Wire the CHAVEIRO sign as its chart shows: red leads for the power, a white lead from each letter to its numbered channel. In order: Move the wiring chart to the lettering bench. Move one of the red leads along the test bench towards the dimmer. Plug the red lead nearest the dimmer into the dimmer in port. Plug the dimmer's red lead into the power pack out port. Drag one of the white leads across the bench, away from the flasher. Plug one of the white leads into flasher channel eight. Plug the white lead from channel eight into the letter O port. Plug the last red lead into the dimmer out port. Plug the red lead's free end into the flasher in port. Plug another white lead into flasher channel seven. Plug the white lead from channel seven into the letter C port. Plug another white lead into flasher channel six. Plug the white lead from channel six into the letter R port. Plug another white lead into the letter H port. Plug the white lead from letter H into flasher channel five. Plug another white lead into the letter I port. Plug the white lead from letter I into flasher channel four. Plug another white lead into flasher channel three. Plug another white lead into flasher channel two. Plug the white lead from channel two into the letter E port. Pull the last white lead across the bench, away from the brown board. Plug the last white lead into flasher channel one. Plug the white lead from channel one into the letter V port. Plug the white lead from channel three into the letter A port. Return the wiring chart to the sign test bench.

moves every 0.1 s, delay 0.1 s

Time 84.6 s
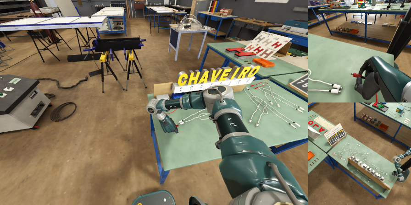C545 R530654341552580531532515407001t517534606i519556608m507544565r490542558l478541553e557572320 E489546

R495501514502482501500
R495501514502482501500
R495501514502482501500
R496501514502482501500
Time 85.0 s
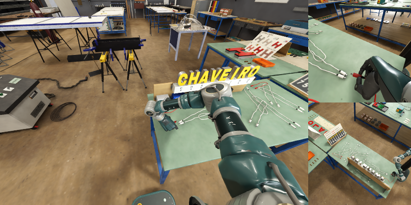C545 R528654348540580545556518419001t517534606i519556608m507544565r490542558l478541553e556570321 E489546

R496501514502482501500t499503499i501495497m500500501
R496501514501482501500
R495501515501482502500
R495501515501482502500
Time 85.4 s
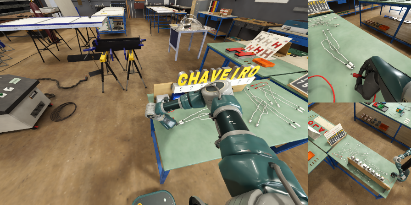C545 R526655355525579556575521437001t517534606i519556608m507544565r490542558l478541553e556568321 E489546

R495501515501482502500
R496501516501482502500
R496501517501482502500
R496501517501482502500
